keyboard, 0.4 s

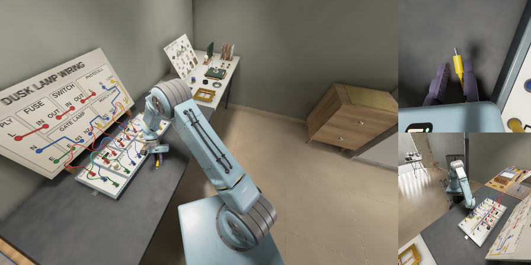R -229 657 358, 6 79 -61, -100 0 -10, 27. Base. Camera 677, 0 76 65, 100 0 0

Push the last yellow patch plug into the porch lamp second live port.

> f6
